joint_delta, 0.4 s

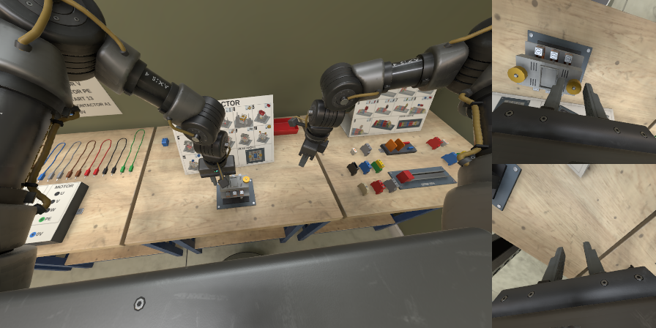R joints 107 38 -119 118 -67 3 114, 460 -269 153, 0 0 -100, 81 -59 0, 34. L joints 112 -4 -132 113 -43 6 -159, 424 46 120, 0 0 -100, -1 100 0, 34. Torso joints 822. Base. Head -7 55. Camera 122 -9 648, 57 -7 -82, -12 -99 0

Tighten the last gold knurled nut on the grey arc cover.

L475521538496451493935500 B500500500 E500500
